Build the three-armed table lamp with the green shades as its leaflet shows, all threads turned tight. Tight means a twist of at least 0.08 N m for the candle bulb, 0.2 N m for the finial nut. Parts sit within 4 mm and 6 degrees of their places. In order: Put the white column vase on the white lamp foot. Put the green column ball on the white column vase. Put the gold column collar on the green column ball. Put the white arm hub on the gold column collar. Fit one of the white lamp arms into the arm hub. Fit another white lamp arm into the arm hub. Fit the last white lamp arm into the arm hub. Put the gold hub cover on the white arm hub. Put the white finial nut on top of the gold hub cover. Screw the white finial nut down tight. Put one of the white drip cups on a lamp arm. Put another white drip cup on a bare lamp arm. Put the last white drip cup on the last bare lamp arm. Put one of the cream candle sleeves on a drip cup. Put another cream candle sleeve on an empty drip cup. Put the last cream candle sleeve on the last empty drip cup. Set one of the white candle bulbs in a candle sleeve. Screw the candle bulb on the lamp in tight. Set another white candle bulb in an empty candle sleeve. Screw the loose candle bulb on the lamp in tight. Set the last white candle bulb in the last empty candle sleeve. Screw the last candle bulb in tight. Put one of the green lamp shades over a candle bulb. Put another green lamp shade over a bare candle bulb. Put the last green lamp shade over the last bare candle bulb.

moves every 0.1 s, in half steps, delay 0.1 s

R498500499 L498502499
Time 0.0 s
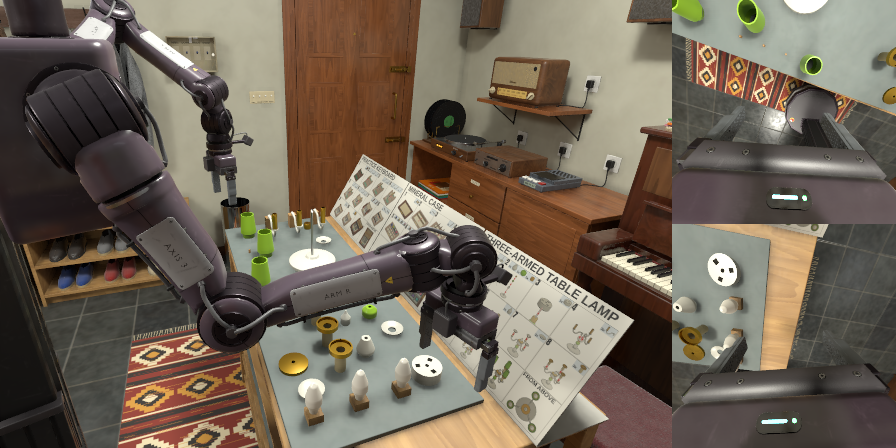C524 R545624383500600500557500418110e458588370 L416602526500600500557500418110e356488528

hold
R500500500500498497500
R503496502498496496500
R505492506499494494500
R510488510499492492500
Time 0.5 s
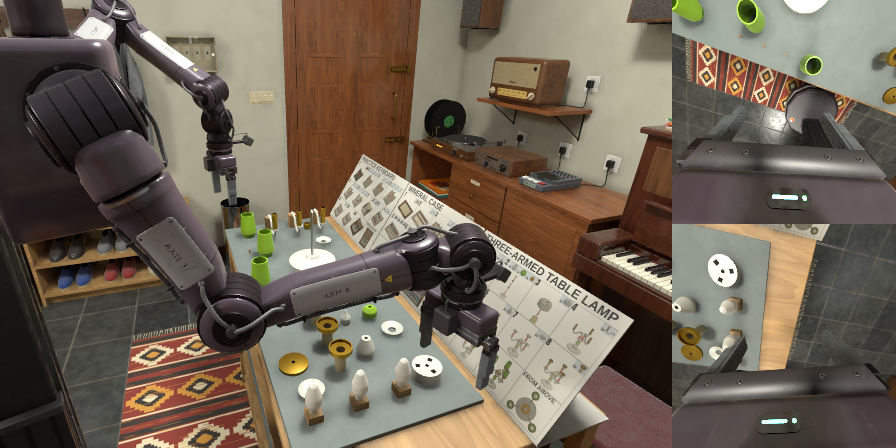C524 R546622384503600499559498419110e457588370 L416602526500600500557500418110e356488528

R513486515497488488500
R515480519497486485500
R516476522496484482500
R518472529498482480500
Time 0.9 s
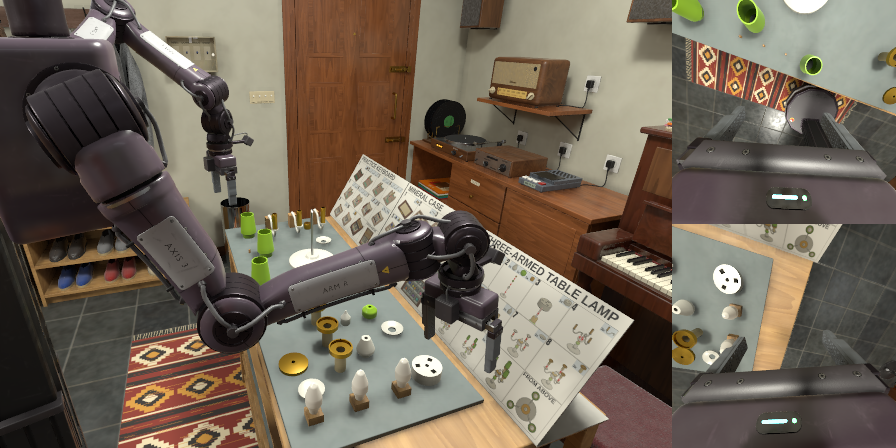C524 R550618389514599497566489426110e457588370 L416602526500600500557500418110e356488528

R520466536497478478500e497502510
R520460543497476475500e496502512
R516454551498474473500
R514446559501470470500
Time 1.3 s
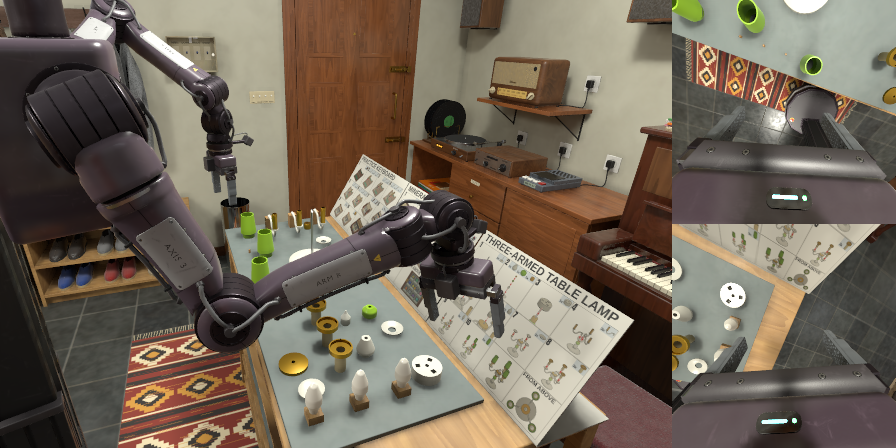C524 R554609398532595499575474439110e455589371 L416602526500600500557500418110e356488528

R511440567502468468500
R506434573503468464500
R503424581505468461500
R500412584513470457500e503498502
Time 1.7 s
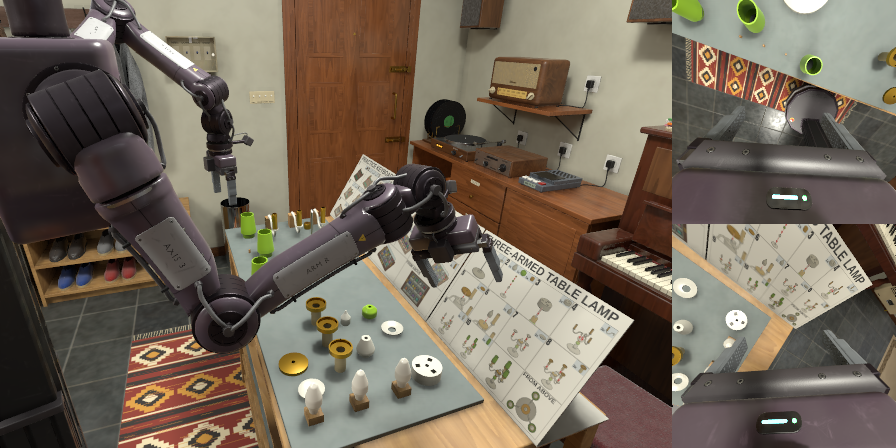C524 R556594415555582512578454458110e453590372 L416602526500600500557500418110e356488528

R504400579524476456500e509496495
R510398561534484460500e514492488
R518400542541492466500e520490480
R523400526549498473500e525488474
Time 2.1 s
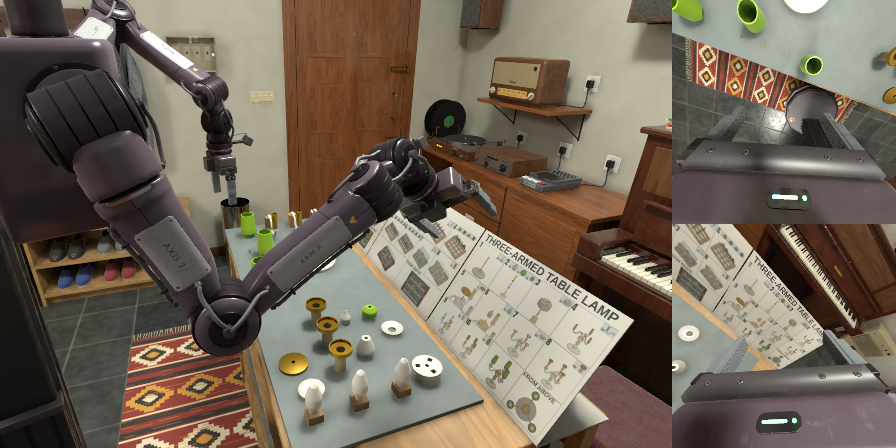C524 R558571430574557536567441455110e456589368 L416602527500600500557500418110e356488528

R522400514554498479500e527486468
R515396509556496483500e529482467
R505396506558492487500e528480464
R493396509557484491500e530476462 L497500498
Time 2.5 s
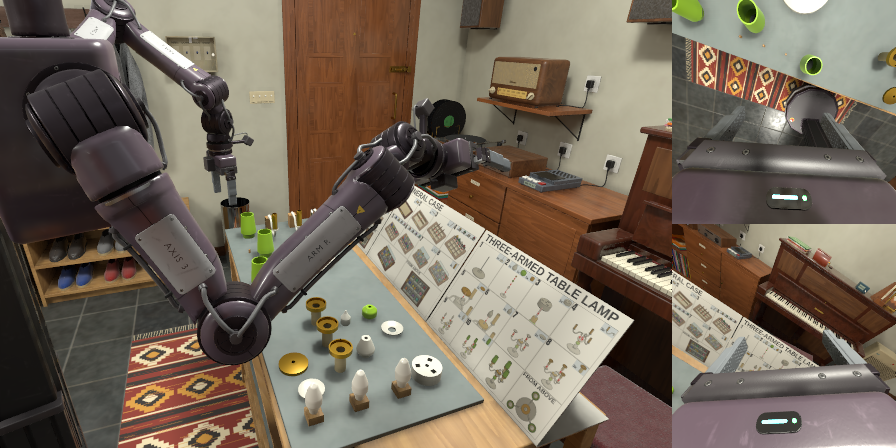C524 R562548433578527556562457434110e461585360 L416602526500600500557500418110e356488528

R479396514556476496500e532472459
R463400522553470501500e534468456
R450424545541464506500e540456452 L498502499
R454474568517468508500e546448454
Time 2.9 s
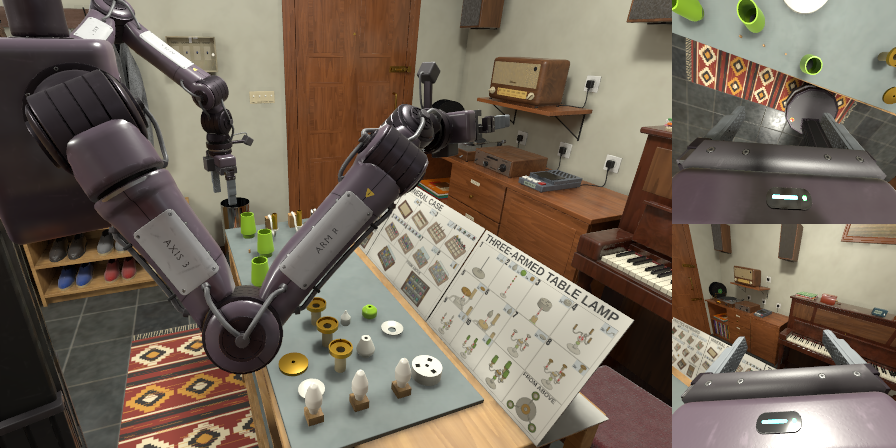C524 R554528440563502577576482438110e468578350 L416602526500600500557500418110e356488528

R475526572495482506500e542448462
R489562563484494505500e536452470
R497580546479500504500e531452471
R502594530476502502500e528452471
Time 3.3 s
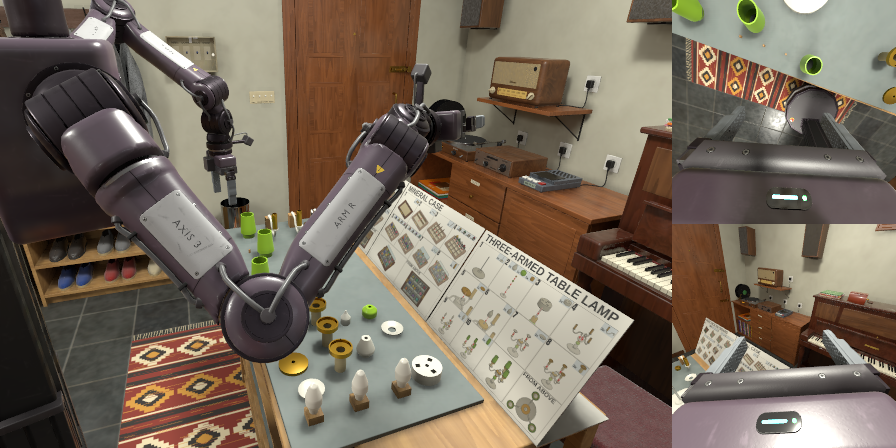C524 R551538454557512581582481446110e475568342 L416602527500600500557500418110e356488528

R510604510475504503500e523450470
R515610491475506503500e521450470
R516616477472506501500e517450472
R512620469464498497500e516454479
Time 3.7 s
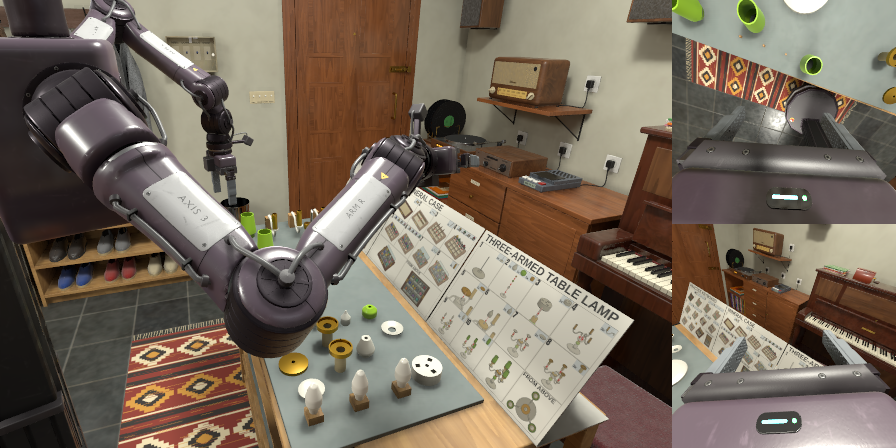C524 R554562454559529575580471448110e479557334 L416602526500600500557500418110e356488528

R501622470455484493500e520452488
R481618475448466492500e524454498
R466602479448454495500e527452508
R462572480458454502500e528456517
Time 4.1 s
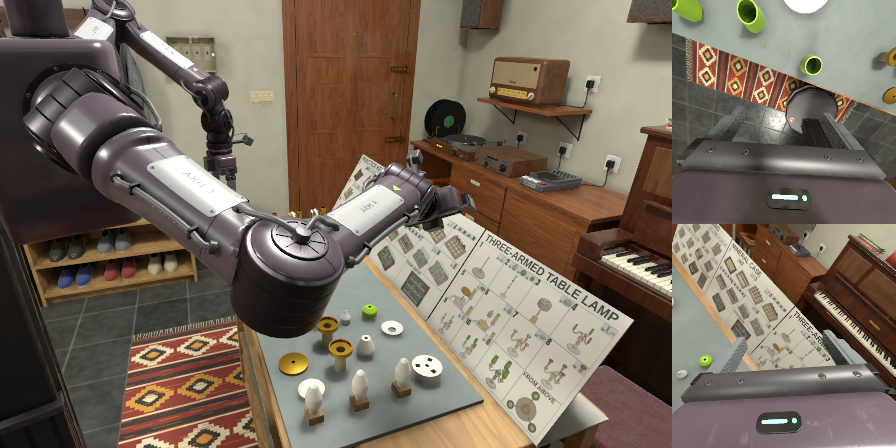C524 R552587448545553572586453481110e483546332 L416602526500600500557500418110e356488528

R467532487471466511500e527460524
R473498499484480518500e526460525
R480474510492492519500e526458528
R482466514492498519500e525454530
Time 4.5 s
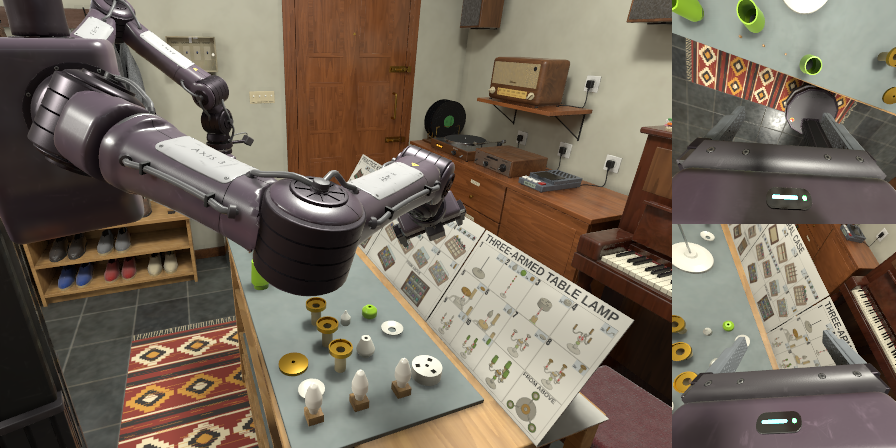C524 R546589448525567569592462503110e488537336 L416602526500600500557500418110e356488528

R479466511491498518500e522454530
R475468506491498515500e519458528
R472472501489496514500e516456525
R472476493486496515500e514448524
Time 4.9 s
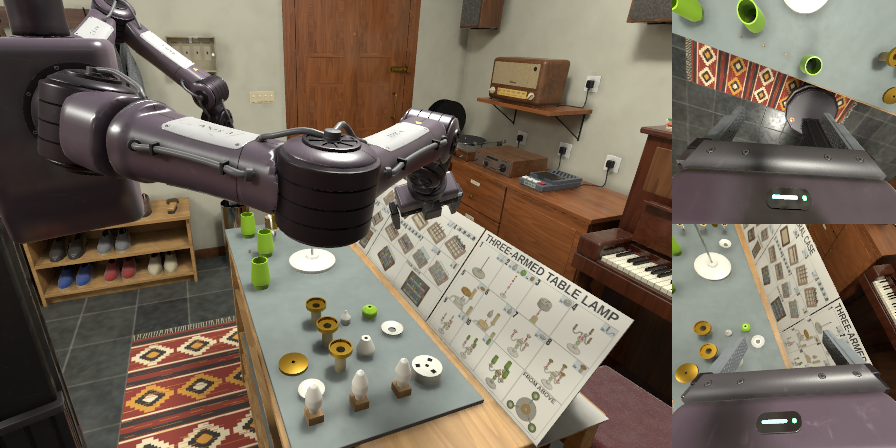C524 R541582449515575564596474507110e492527340 L416602526500600500557500418110e356487528

R475476486485500513500e512446520
R480474480486502512500e506450515
R484472475484504511500e504446518
R489474469483506509500e502450517
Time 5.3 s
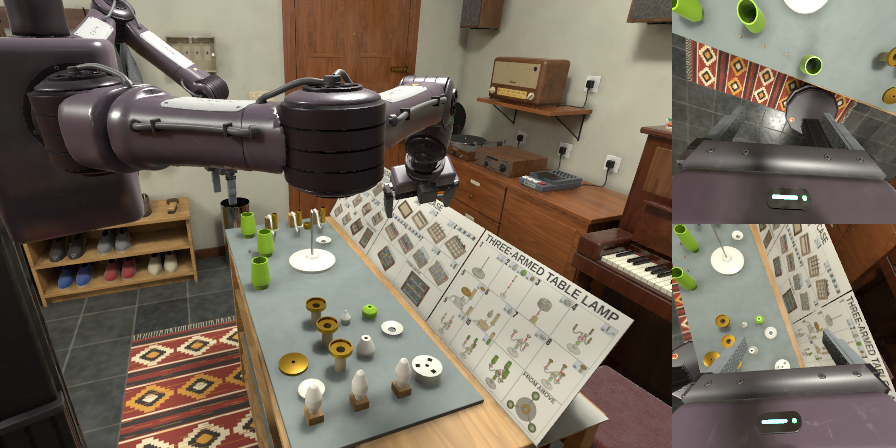C524 R537576445509583555598484508110e493516342 L416602526500600500557500418110e356488528

R491472465484508511500e499450514
R494472462485510509500e497452513
R496472459484512508500e496456512
R498470458485512506500e493454509
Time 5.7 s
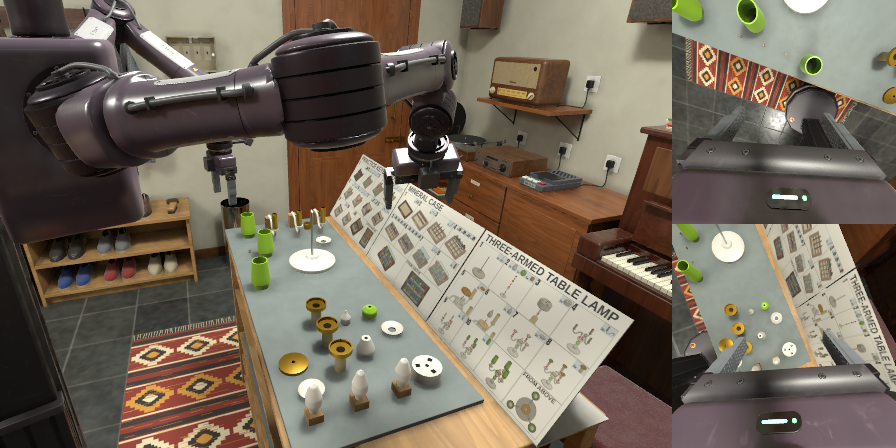C524 R537569437507589544600492502110e491506343 L416602526500600500557500418110e356488528

R500468454487514507500e489452507
R500468454487516507500e489456507
R500470454488516506500e488458506
R499470456489516504500e488462503
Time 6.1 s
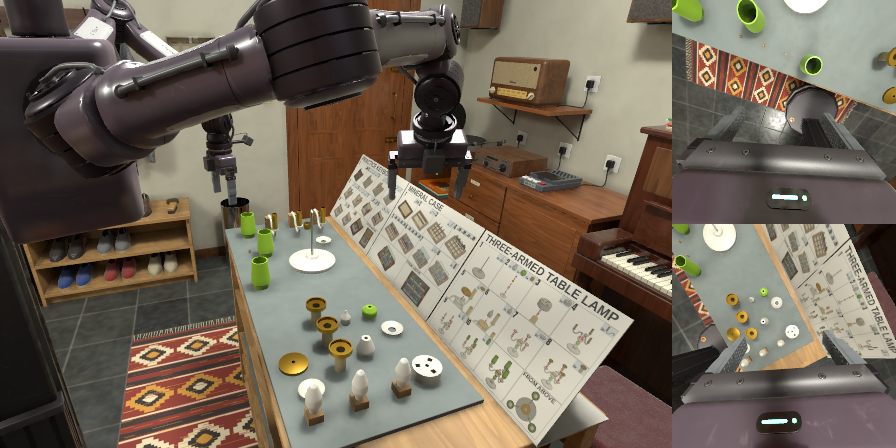C524 R537562428506594535600496491110e488497342 L416602526500600500557500418110e356488528

R499470456489516504500e488466503
R499472456489516504500e488470503
R498474458492516504500e486470502
R497474462493516502500e486470502
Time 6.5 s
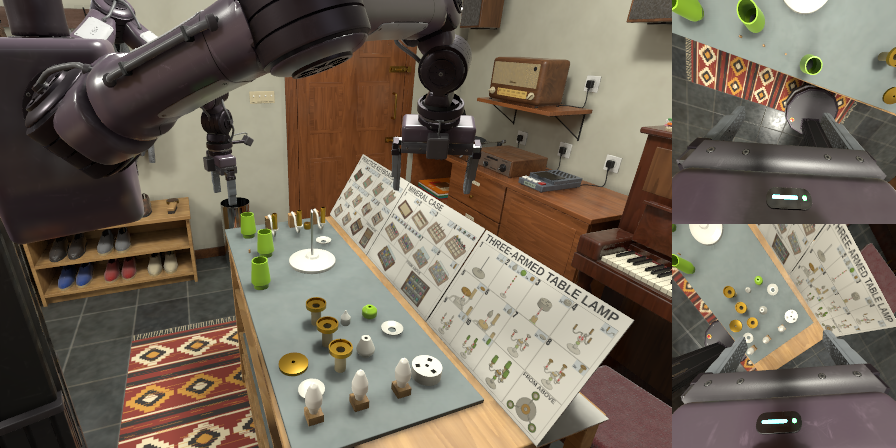C524 R537555418507596527598498479110e485490341 L416602526500600500557500418110e356488528

R497476465493516502500e488472503
R497478468495514504500e489476504
R496480469495512504500e489478504
R497482472496512502500e491482505
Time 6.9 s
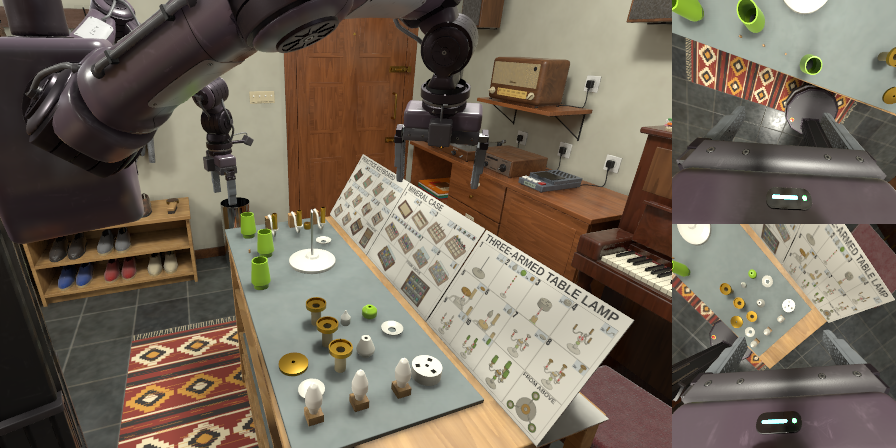C524 R537550411508597522595499468110e482486339 L416602526500600500557500418110e356488528

R496484476496510502500e492484504
R495488481498508503500e494486505
R495490484499508502500e494486505
R495494486497506500500
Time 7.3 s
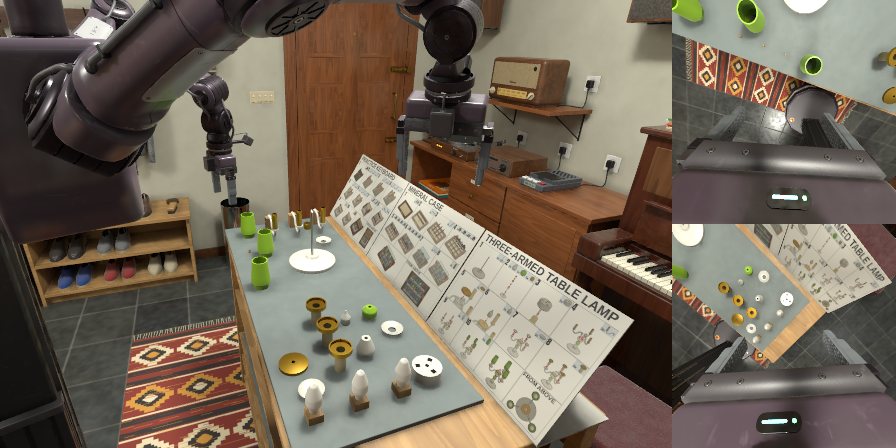C524 R537547407508598520592500461110e480483338 L416602526500600500557500418110e356488528

R497494490
R496498495500502500500
R497500498
hold
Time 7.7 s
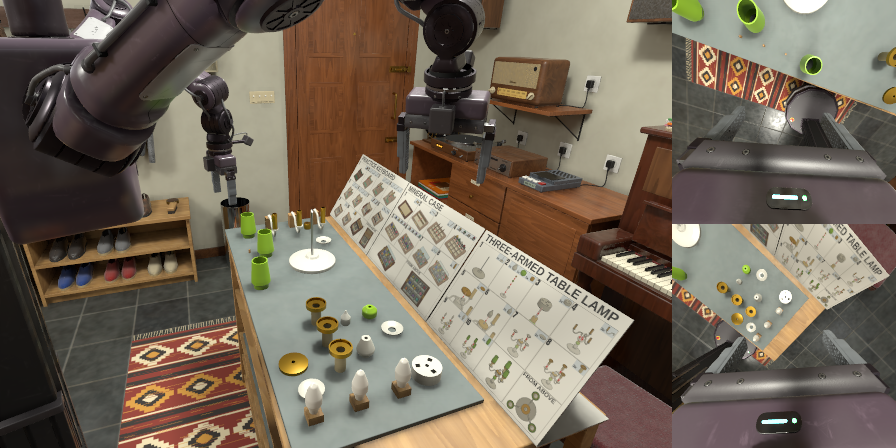C524 R537546406508598519592500460110e479483338 L416602526500600500557500418110e356488528

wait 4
R494502498
hold
hold
hold
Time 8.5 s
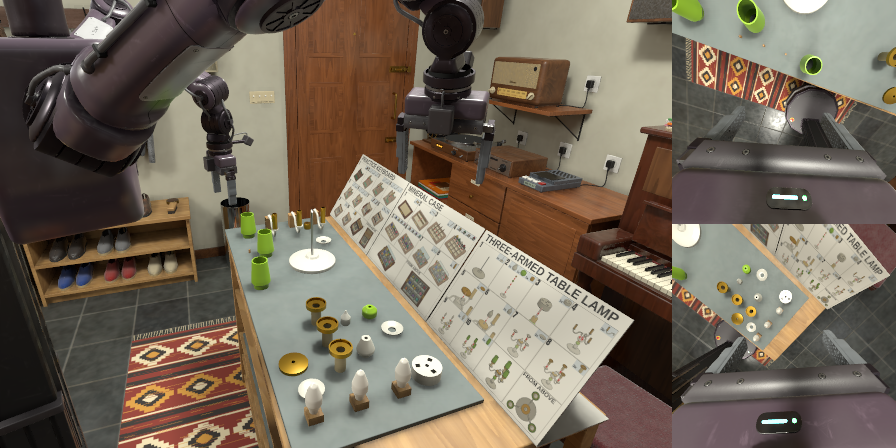C524 R537546405508598519592500460110e479483338 L416602526500600500557500418110e356488528

hold
L496500502
L495498506501498498500
L494496511
L491494515501496498500
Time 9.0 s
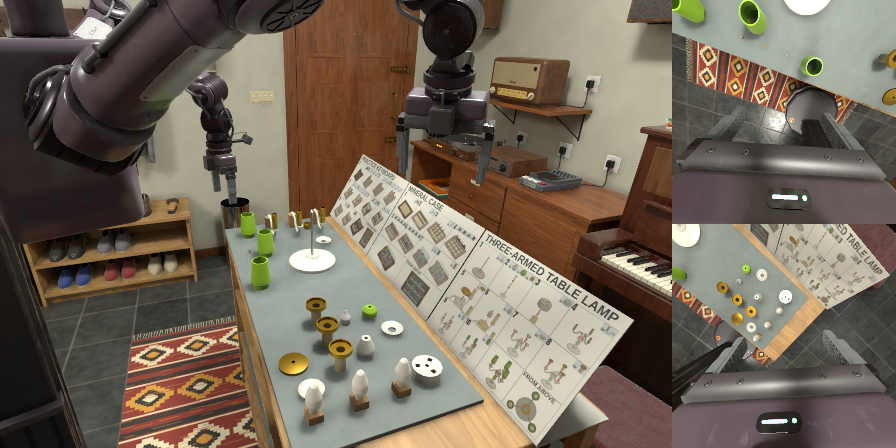C524 R537546405508598519592500460110e479483338 L416602528500600500557500418110e355488528

L488492521503494500500
L486488525504494498500e491490493
L483488528502494497500e483488492
L484486531502494497500
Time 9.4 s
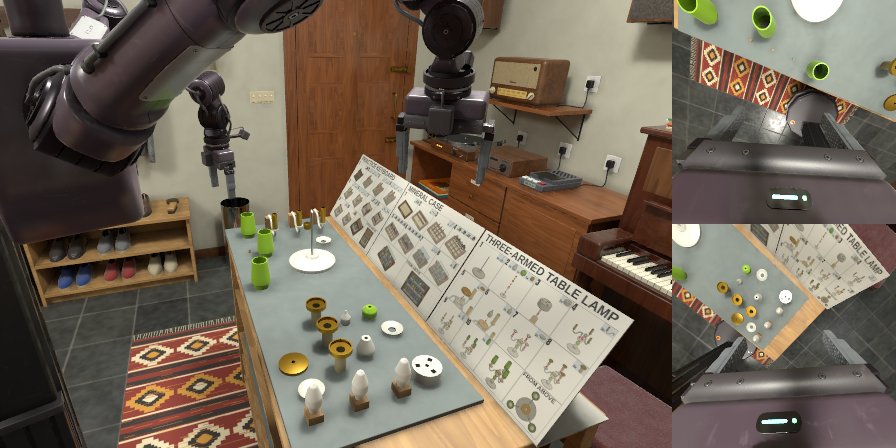C524 R537546405508598519592500460110e479483338 L413599533502600502561501421110e350486527

L480484532502492497500
L477484536502490497500
L476484534502490497500e473494492
L474482533501490496500e473492489
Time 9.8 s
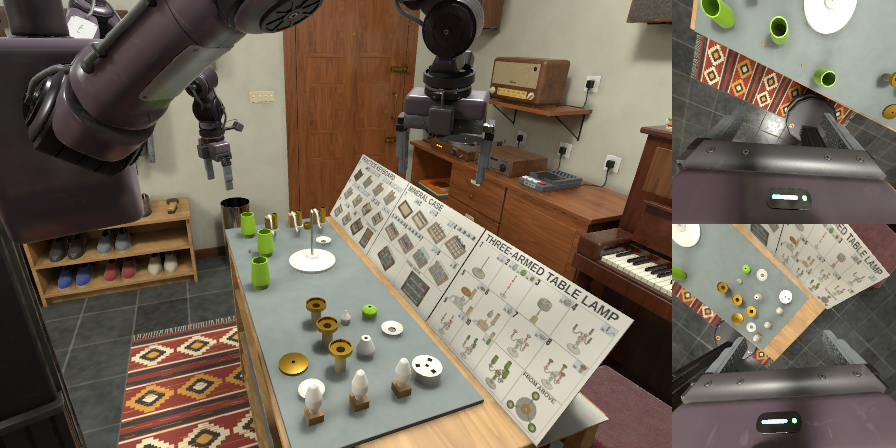C524 R536546405508598519592500460110e479483338 L409595541504600504566500425110e343487526

L473482535501490496500e467498490
L471486533501490493500e465504490
L469486529501488493500e462508490
L470488525498488493500
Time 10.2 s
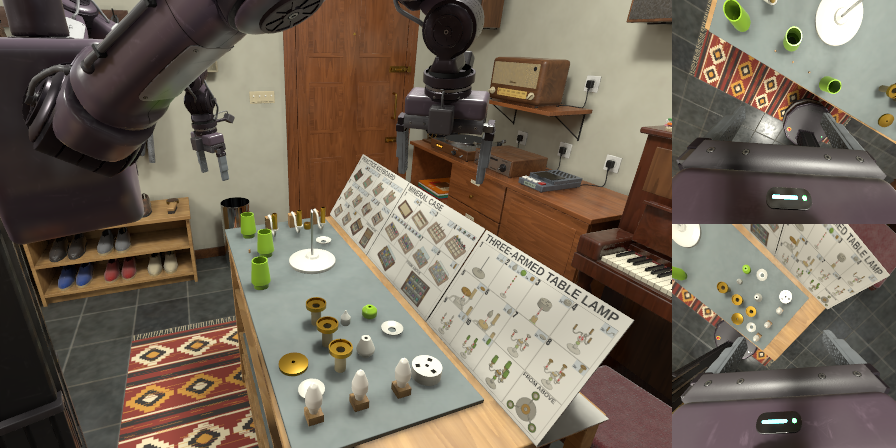C524 R537546405508598519592500460110e479483338 L403591548509599505572497431110e333488524

L472492523496490492500
L474494520496490492500
L476498514495492491500e465522493
L480500510493494489500e464532495
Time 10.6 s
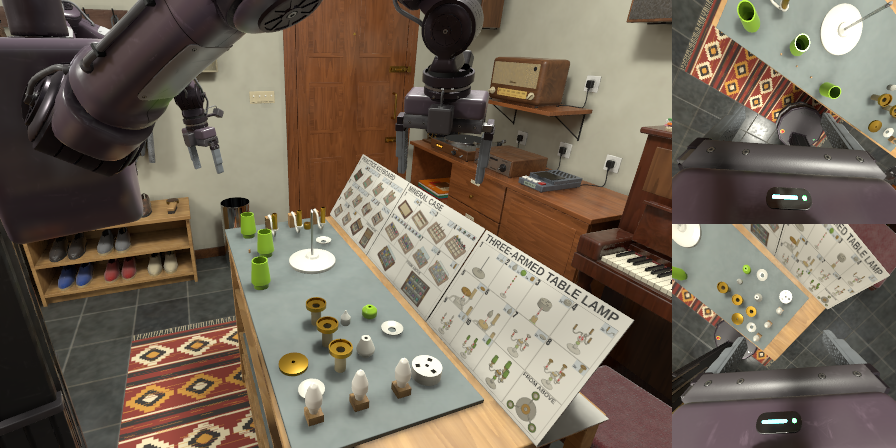C524 R536546406508598519592500460110e479483338 L398590553515599502577489437110e324492522

L485504506493494489500e468534495
L489508501491496488500e474536498
L495510496490498487500e477540500
L503510492490498487500e480546502
